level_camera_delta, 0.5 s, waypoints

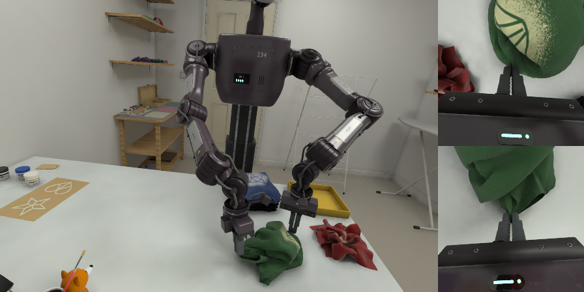R 95 500 512, 14 99 -8, 34 -12 -93, 4. L 288 502 619, -2 100 -5, -92 0 39, 3. Base. Camera 548, 2 34 94, 100 -7 0

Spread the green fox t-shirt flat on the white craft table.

R451442505487514500502 L496446482492528504502 B500500500
